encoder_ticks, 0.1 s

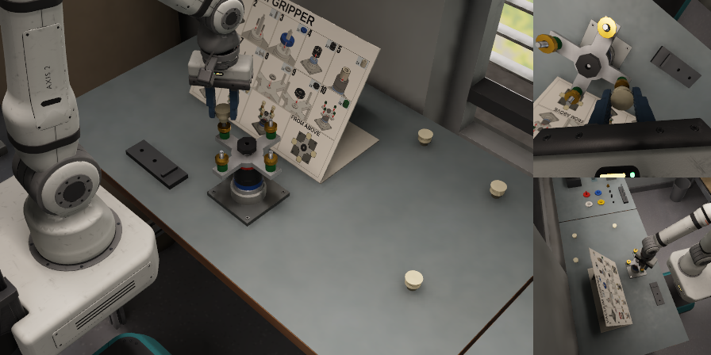R joints 7 1 132 0 47 137, 395 -39 186, -1 0 -100, -59 81 1, 30. Torso joints 517. Base. Camera -301 -833 1068, 50 49 -71, 70 -72 0
2125,2060,3555,2049,2583,3611,30,517,0,0,2048

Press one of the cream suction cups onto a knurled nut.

2125,2067,3558,2049,2573,3611,20,517,0,0,2048
